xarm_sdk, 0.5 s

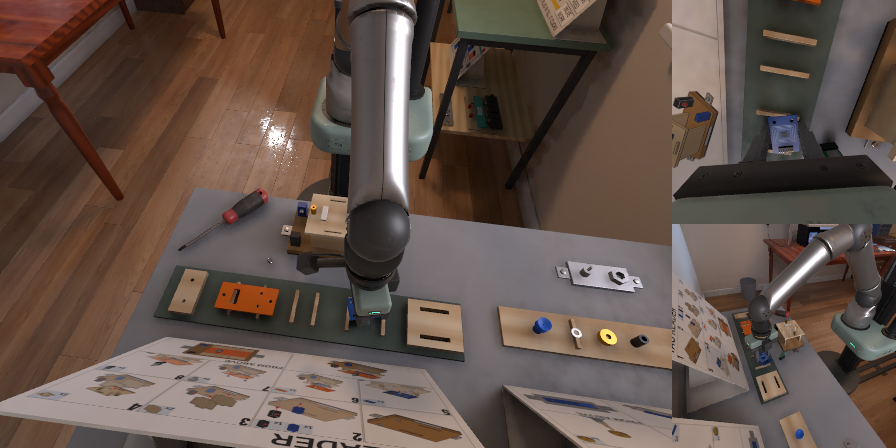R 615 77 784, 0 0 -100, -97 -25 0, 39. Camera 874 52 1359, -59 -6 -80, -14 99 3
arm.set_servo_cartesian([615.3, 76.6, 784.2, 180.0, -0.2, -75.5])
arm.set_gripper_position(300)

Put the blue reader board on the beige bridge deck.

arm.set_servo_cartesian([610.5, 75.3, 827.9, 180.0, -0.2, -70.7])
arm.set_gripper_position(4)
